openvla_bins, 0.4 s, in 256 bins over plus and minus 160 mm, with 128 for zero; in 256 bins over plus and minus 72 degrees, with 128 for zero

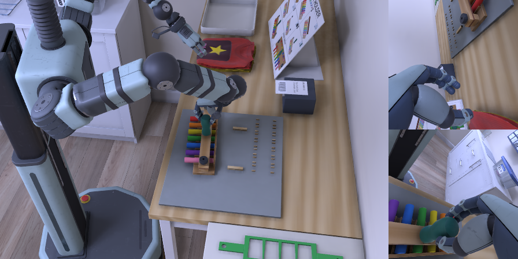R 39 -33 1442, 3 71 71, -78 -43 46, 27, tips 12 19 104, 20 59 105, 5 59 105, -8 34 52. L 17 -295 1661, 46 37 81, -58 -57 59, 36, tips 13 -15 104, 20 -64 105, 5 -64 105, -8 -34 56. Base. Camera 1908, -4 -70 -71

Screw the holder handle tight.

128 128 129 131 183 183 37 128 128 128 128 127 128 128 127 127 128 128 126 128 128 128 128 128 128 114 128 128 128 128 128 128 128 128 128 128 128 128 128 128 128
